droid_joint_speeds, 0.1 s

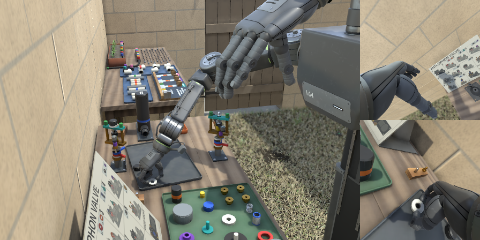R joints 67 46 -104 78 48 -26 46, 587 -246 861, 0 0 -100, 96 26 0, 16, tips 14 19 91, 14 57 92, 5 37 57, -8 33 52, -17 33 47. L joints 152 53 -130 84 108 -73 24, 543 340 1389, 0 0 -100, -100 0 0, 81, tips 13 10 103, 18 -89 104, 3 -90 105, -11 -90 102, -24 -88 86. Torso joints 834. Base. Camera 757 708 1522, -26 -88 -40, -96 29 -3

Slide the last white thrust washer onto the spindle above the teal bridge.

[0.45, 0.43, -0.21, 0.66, 0.27, -0.14, -0.24, 0.99, 0.000, 0.000, 0.000, 0.000, 0.000, 0.000, 0.000, 0.000, 0.000, 0.000, 0.000, 0.000, 0.000, 0.000, 0.000, 0.00, 0.00, 0.00, 0.00, 0.00, 0.00, 0.00, 0.00, 0.000, 0.000, 0.000, 0.000, 0.000, 0.000, 0.000, 0.000, 0.000, 0.000, 0.000, 0.000, 0.000, 0.000, 0.000, -0.001, 0.000, 0.000, 0.00]
